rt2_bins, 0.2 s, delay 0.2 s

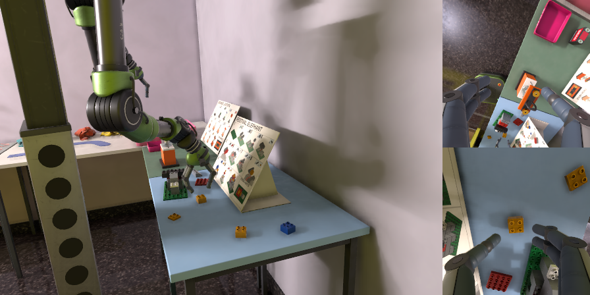R 337 -53 60, -2 -1 -100, -99 14 2, 51, tips 0 -34 145, 12 35 147, -12 33 147. L 325 613 363, 0 0 -100, 100 8 0, 84, tips 0 51 146, 12 -50 147, -12 -50 147. Base. Camera -111 -1032 492, 47 84 -26, 86 -50 -6

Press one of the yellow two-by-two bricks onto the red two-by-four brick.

0 128 128 116 128 128 128 176 128 130 128 128 126 128 128 127 128 128 128 128 128 128 128 84 128 128 128 128 128 128 128 128 128 128 128 128
